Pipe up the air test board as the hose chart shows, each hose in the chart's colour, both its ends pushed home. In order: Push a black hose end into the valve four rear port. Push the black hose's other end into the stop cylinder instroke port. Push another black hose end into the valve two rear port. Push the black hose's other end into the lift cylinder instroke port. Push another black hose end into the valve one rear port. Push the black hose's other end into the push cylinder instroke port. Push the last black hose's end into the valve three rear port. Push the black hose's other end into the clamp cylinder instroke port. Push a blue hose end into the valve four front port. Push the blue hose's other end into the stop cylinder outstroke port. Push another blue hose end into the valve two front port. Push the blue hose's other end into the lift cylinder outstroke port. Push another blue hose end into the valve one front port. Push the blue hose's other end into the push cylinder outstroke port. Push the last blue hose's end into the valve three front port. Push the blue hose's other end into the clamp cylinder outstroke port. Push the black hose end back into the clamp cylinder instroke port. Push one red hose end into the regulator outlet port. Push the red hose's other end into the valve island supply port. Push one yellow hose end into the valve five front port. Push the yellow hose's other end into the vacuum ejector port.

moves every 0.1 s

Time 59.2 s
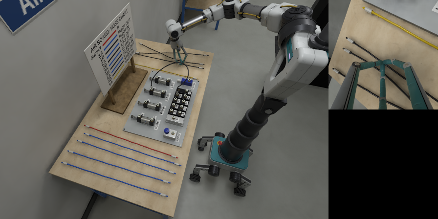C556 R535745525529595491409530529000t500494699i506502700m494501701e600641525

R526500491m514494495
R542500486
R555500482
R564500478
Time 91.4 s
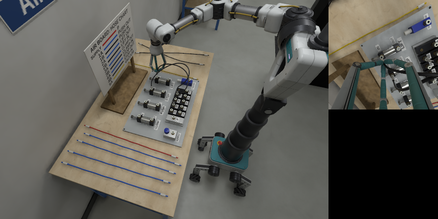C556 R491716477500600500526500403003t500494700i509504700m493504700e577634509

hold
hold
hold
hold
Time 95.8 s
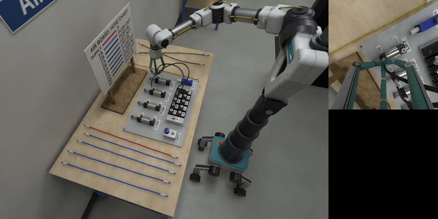C556 R490725479500600500526500403001t500495698i507503699m493505699e576638507

R502500499t500487501i508506501m492504501
R502497499t500487503i508507502m490505502
R502492499t500493502i507506502m491505502
R501482499t500499500i502501500m498501500
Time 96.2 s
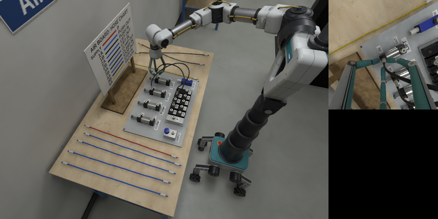C556 R490724479500600500526500403025t500482700i516510700m483509700e577638507

R501471499i499500500
R501455498i499499500e500478506
R501441498e500471507
R501429498m501500500e498465506
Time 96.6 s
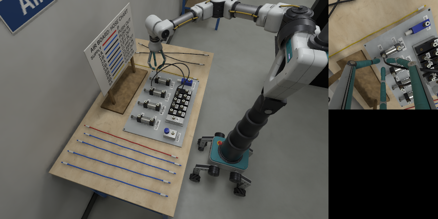C556 R490709479500600500526500403023t500482699i516509700m484509700e577632509

R501424499t500497500i502501500m498501500
R502421500500501500500t500494500i505503500m495503500
R504424502500504500500t500501500i499499500m501500500
R508435508500510499500t500510498i488493497m511494497
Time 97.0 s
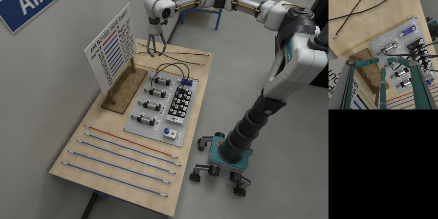C556 R490683480499600500523500403026t500481699i517509700m483510699e577620511

R513450515500518499500t500502500i498499500m502499500
R520470525500529499500t500502500i497499499m502498500e518486518
R527486533500538500500t500498501i503502501m497501501e527494524
R531497539500545500500e532499527
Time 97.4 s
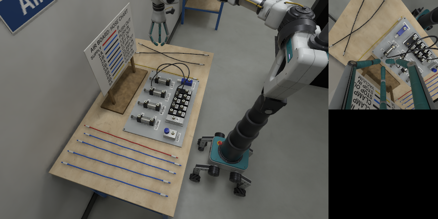C556 R497673489499600500489500401018t500484699i513508699m487507699e583614517

R533503541500548500500e536503528
R534504542500549499500
R534505542500549499500
R534505542500549499500
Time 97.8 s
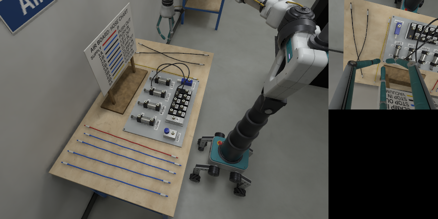C556 R508675504500600500436500423019t500483699i514508699m486508699e595615526

R533506542500549500500
R533507541500549500500
R532511540500547499500e535502516
R530520537500542496500
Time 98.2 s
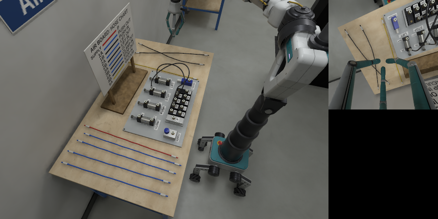C556 R519679518500600500405500470019t500483699i514508699m486508699e608617532

R527531533500536493500
R523546527500530489500
R521557524500525487500
R519564521500521485500
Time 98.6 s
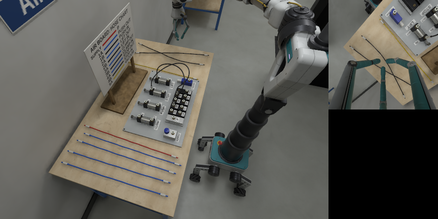C556 R528695528513599497401513505019t500483699i514508699m486508699e612621534

R518564520500518485500
R517558518500516487500
R515549515500513489500e482519490
R511534510500509493500e487511493
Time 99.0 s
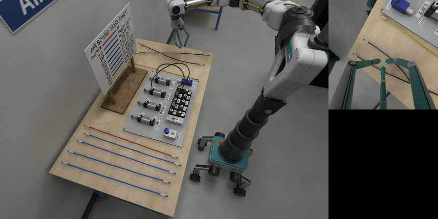C556 R534714534527596492407528522019t500483699i514508699m486508699e606629531

R507521505500506496500e490506495
Re494505496
R502502500
hold
hold
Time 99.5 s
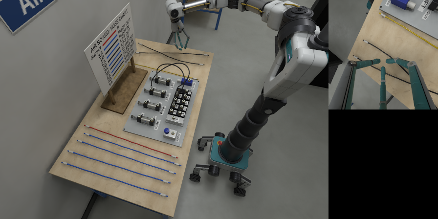C556 R536718536529595491408531526019t500483699i514508699m486508699e604630530

hold
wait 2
R502510497
R503522495500501499500
R504538492500502499500
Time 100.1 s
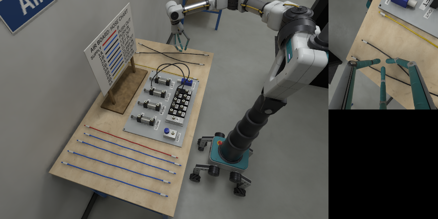C556 R536723535530595491409531526019t500483699i514508699m486508699e604631529

R504548491500503500500
R504551491
R504547493501502501500
R503536495
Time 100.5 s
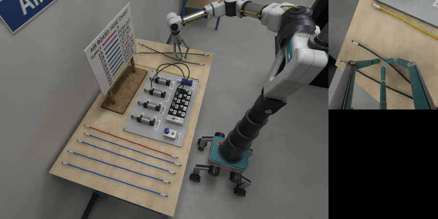C556 R537740533530595490409531529019t500483699i514508699m486508699e603639527

R502525496
R502514497
R501507498t500503500i498499500m502499500
Rt500505500i496498500m504498500
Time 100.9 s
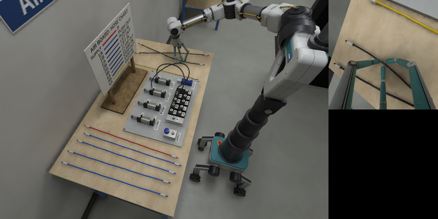C556 R537745532529595491409531529016t500485699i513507699m487507699e602643525

Rt500505500
Rt500505500i496498500m503499500
R502500499t500505500i496499501m503499501
Rt500505500i496499501m503499501
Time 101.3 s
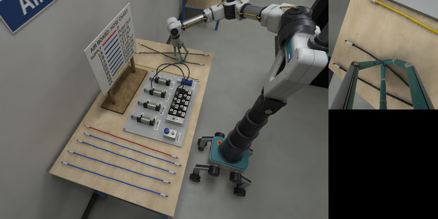C556 R537745532529595491409530529007t500490700i508504699m491505699e602643525

Rt500506500i496498501m504499501
Rt500506500i495497500m505498500
Rt500502499i494497499m505497499
Ri493496499m506496499
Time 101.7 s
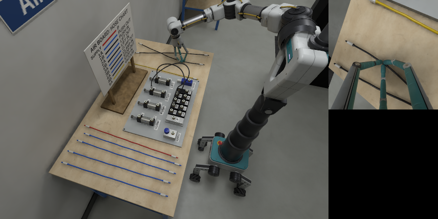C556 R537745532529595491409530529004t500491701i506503701m492504700e602643525

Rm507496499
Ri497499499m503499499
Rt500507498i491496496m508497497
Rt500510497i487494494m512495495
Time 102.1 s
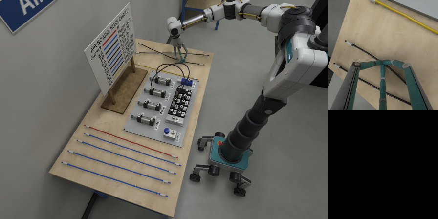C556 R537745532529595491409530529001t500492700i505502701m492503700e602643525

R504501498
R513501496
R526501492e521494512
R543501488e537492519
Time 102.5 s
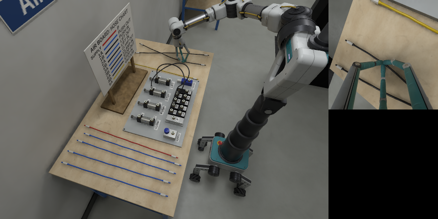C556 R541745531529595491409530529001t500493700i505503701m493504700e605642527

R557501484
R567501481
R572501479499499499500
R573501478
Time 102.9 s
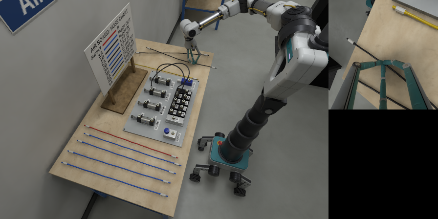C556 R562745525529595491409530529001t500494700i505503701m493504700e623638535

R572501479499499499500
R565501481
R556501484
R540501487
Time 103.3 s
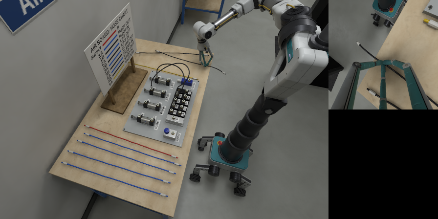C556 R583745520529595491409530528001t500494700i505503701m493504700e641634538

R526501491i488493495
Rt500504498i492496496m508496496
R507501497t500499499i500500498m501499498
Rt500495500i505503499m497502499
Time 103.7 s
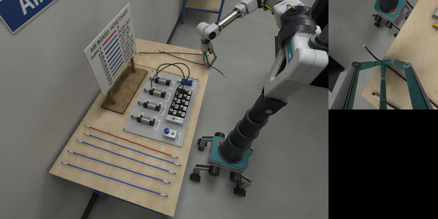C556 R587745518529595491409530528002t500493699i506503700m492504699e646633538

Rt500494501i506504500m497502500
Rt500494501i505504500m497503501
Ri505504500m496502501
Rt500500499i504503501m496502501
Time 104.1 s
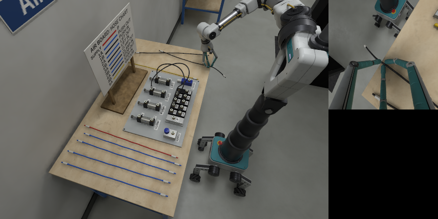C556 R587745518529595491409531528012t500486700i511506699m491505699e646633538

R501499499500499500500t500498500i506504501m493504501
R500497499t500494500i510506501m489507501
R498494499i510507501m489507501
R497491499500498500500i508506501m491506501
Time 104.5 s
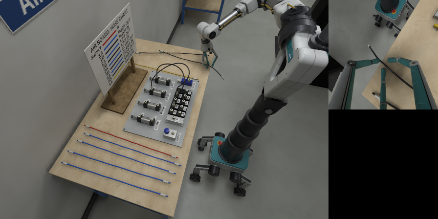C556 R587745518529595491409531527028t500481700i519511699m482511699e646633538

R496489499i501501501m497502501
R497490499i497498500m503498500
R498493500i496497500m505497500
Ri497498500
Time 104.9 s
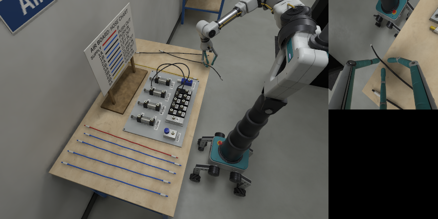C556 R586742519530595491408531526028t500481700i518511700m482510700e646632538

hold
hold
hold
R501498498
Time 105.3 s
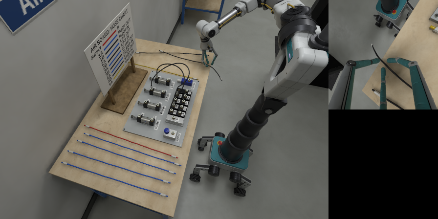C556 R586742519530595491408531526026t500481700i517510700m483510700e646632538

hold
hold
hold
R512499494501500501500
R524501489501500502500
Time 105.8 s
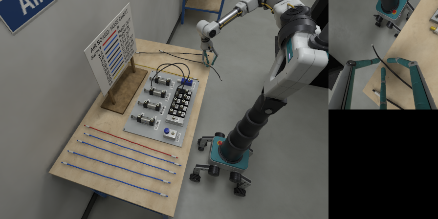C556 R587742518529595492408530526026t500481700i517510700m483510700e647632538

R540505483501500503500
R549511479501501504500
R550521479501501504500
R546530481502501504500
